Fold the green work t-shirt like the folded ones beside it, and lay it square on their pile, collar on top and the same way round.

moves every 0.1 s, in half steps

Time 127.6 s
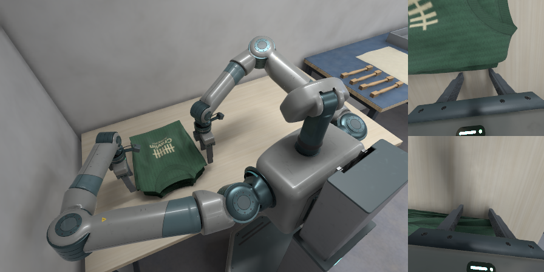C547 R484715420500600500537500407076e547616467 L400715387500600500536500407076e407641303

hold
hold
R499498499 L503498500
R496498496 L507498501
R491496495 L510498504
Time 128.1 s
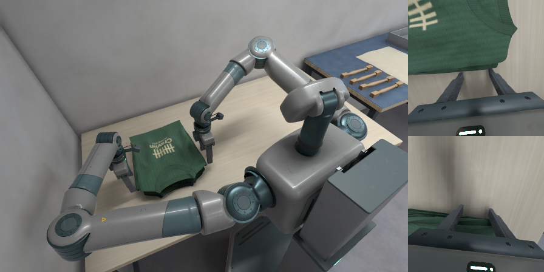C547 R483715419500600500537500407076e547616467 L400715387500600500536500407076e407641303

R490496493 L514496505
R488496495 L514496505
R488496495 L514494505
R488496495 L514494505
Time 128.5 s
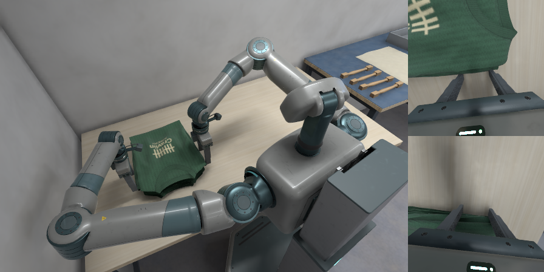C547 R481715419500600500537500407076e545617466 L402715388500600500536500407076e406641303

R488494495 L514494505
R488494495 L516494503
R490492493 L514492502
R490492493 L513490504
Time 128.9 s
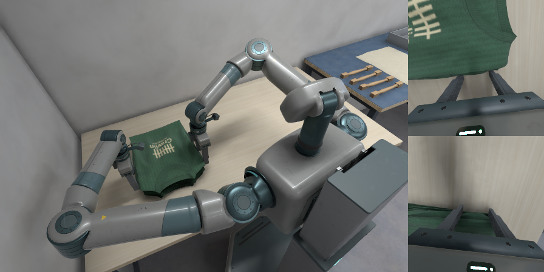C547 R479714418500600500537500407076e544617465 L404714389500600500536500407076e406641304

R490490493 L513488504
R490490493 L513488504
R491490495 L513488504
R491488495 L513488504
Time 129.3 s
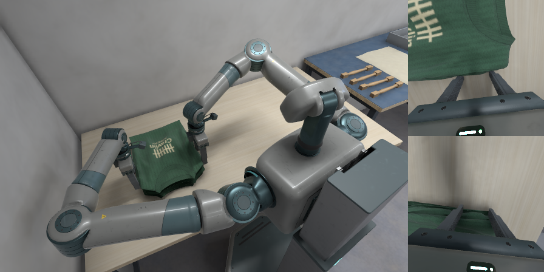C547 R477713417501600500537500407076e543617463 L405713389499600500536500407076e406640305

R503498500 L503498500
hold
hold
hold
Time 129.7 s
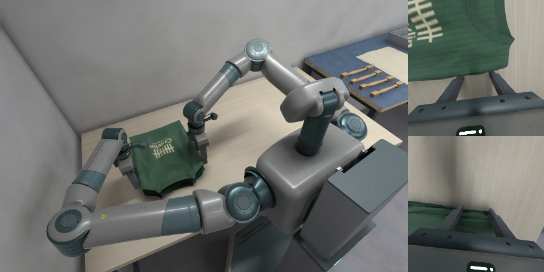C547 R478713417500600500537500407076e543617464 L405713389500600500535500406076e406640305

hold
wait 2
L501496499
R503494500500502500500 L503494500503498500500
R501490499 L503490500
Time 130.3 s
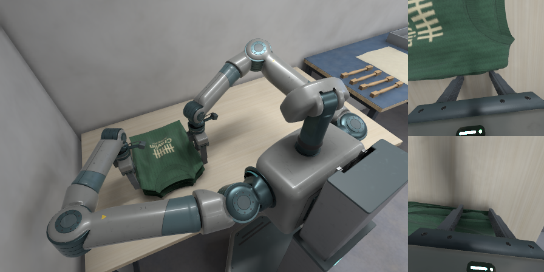C547 R478713417500600500536500407076e543617464 L405713389500600500536500407076e406640304

R500488497 L504488501
R498488496 L507486501
R497490497 L509488502
R494492497 L509492502
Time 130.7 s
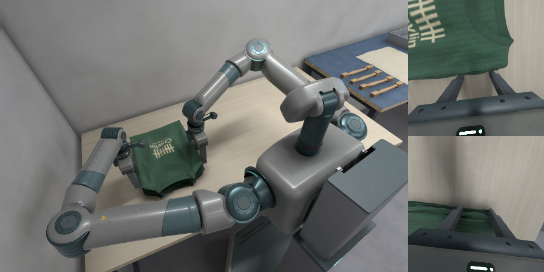C547 R477711417500600500536500407076e543616463 L406711389500600501536501407076e406640304

L509494502
hold
R500498497 L507496501
R501498499
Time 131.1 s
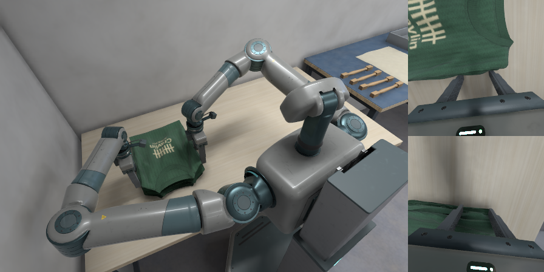C547 R476711417500600500536500407076e543616463 L407711390500600501536501407076e406640304

hold
hold
hold
hold
hold
R500500500
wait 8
R509498502 L497496497
R514496505 L490496493
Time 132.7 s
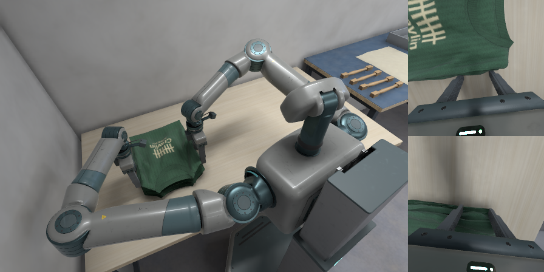C547 R476711417500600500536499407076e543617463 L407711390500600501536501407076e406640304

R526492510 L481490491
R536486514 L475484489
R542474516 L470474489
R544466520 L470466492
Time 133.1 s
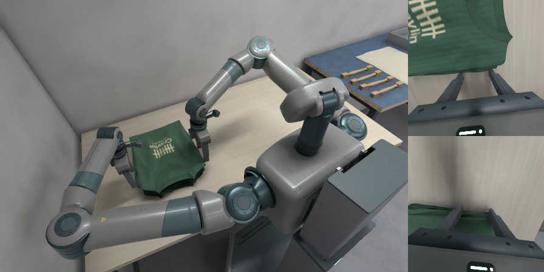C547 R481710419500600500536500407076e547615466 L403709388500600501536501407076e407640303

R542458522e541472518 L474456496
R538454523 L480450501
R534448522 L488446505
R528446523 L491446508
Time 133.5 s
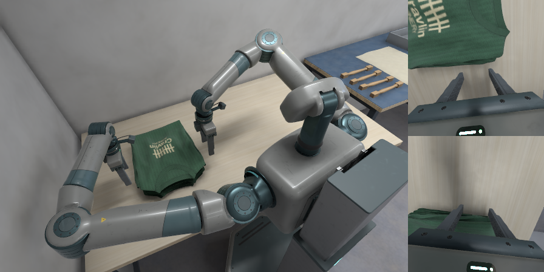C547 R486704422500600500536500407076e554610469 L399703388500600501536501407076e407639303

R525444523 L495444512
R524444524 L496444513e501470523
R524444524 L498444514
R526446525 L498446514
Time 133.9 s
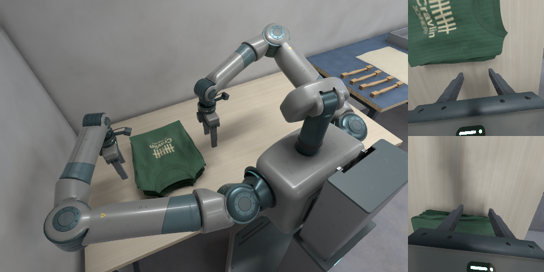C547 R490694426500600500536500407076e560606471 L398694390500600501536501407076e407634306

R526446525e537476506 L499444516
R524446527 L499446516
R521450524 L501448514
R521454521 L501454514
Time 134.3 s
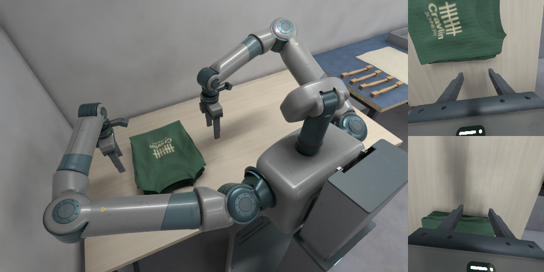C547 R494685431500600500536500407076e567602472 L397685393500600501536501407076e408631309

R517464517 L501464511
R513472512 L500472508
R509484508 L502482504
hold
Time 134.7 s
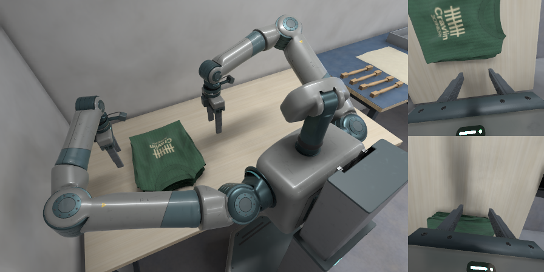C547 R496681433500600500536500407076e570601473 L397681394500600501536501407076e408628311

hold
hold
R513494501500500500540 L506492500499500501540
R526488504501500501540 L508484500497500500540
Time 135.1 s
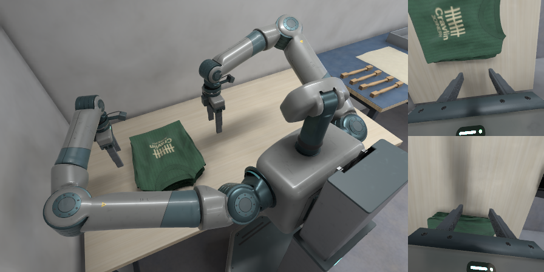C547 R496680433500600500536500407078e571600473 L397680395500600501536501407077e408628311

R546480509501500501534 L514470499499500499538
R563474513e557484514 L518460498500500500500e506480505
R576470514e569484516 L520452496
R583466515e576484517 L521448497
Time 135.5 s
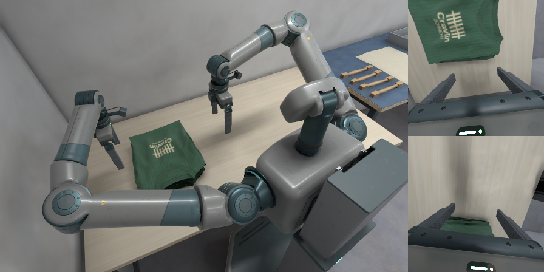C547 R504677435499600501536501407127e579598475 L399675394500600500536500407128e409625312

R586466515e580488518 L521446497
R586466518e583490515 L521446497
R586466518e584492514 L521446497
R586466518e584494511 L521446497
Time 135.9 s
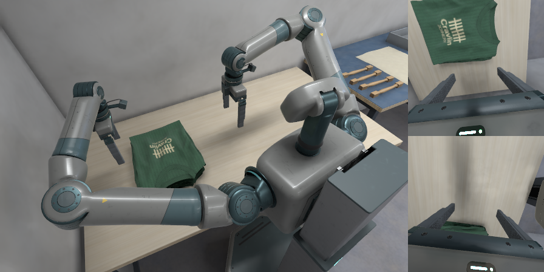C547 R518672438499600501536501407127e593596477 L402667394500600500536500407128e410622312

R586464515e586494509 L522446496
R586466515e586498509 L522446496
R584466517e583500507 L521446497
R579468517e578504506 L520450499
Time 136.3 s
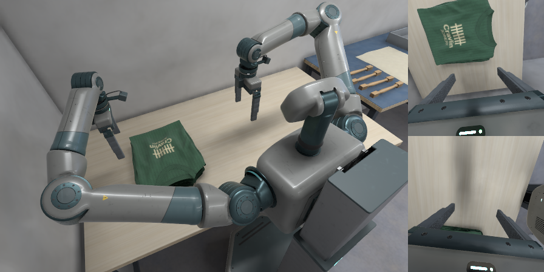C547 R531666440499600500536501407127e608595478 L405658394500600500536500407128e411618313

R566474513e565504502 L517458499
R550480510e550504501 L513468498497500500500
R531488504 L510480498
hold
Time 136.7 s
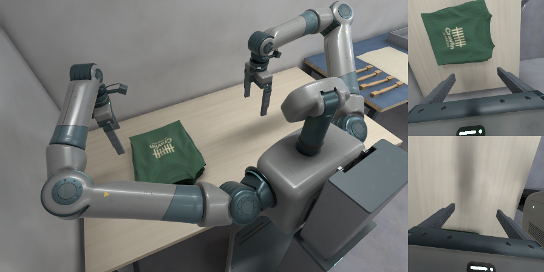C547 R540663442499600500536501407127e617595478 L407653394500600499536500407128e412615314

L504496498500500500500
hold
hold
hold
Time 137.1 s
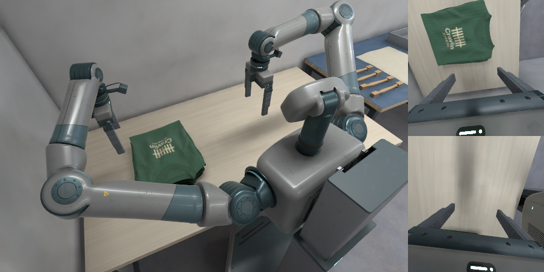C547 R541662442500600500536500407127e618595478 L407652393500600499536499407128e412615314

hold
hold
hold
hold
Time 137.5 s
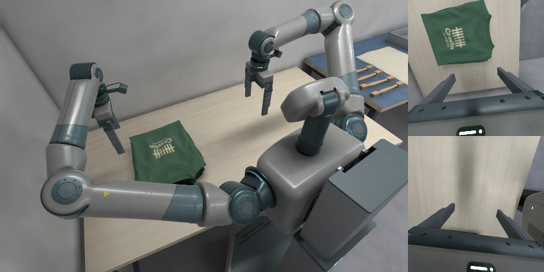C547 R541662442500600500536500407127e618595478 L407652393500600499536499407128e412615314

hold
hold
hold
hold
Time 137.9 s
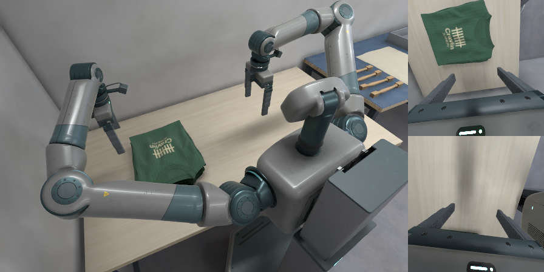C547 R541662442500600500536500407127e618595478 L407652393500600499536499407128e412615314

done
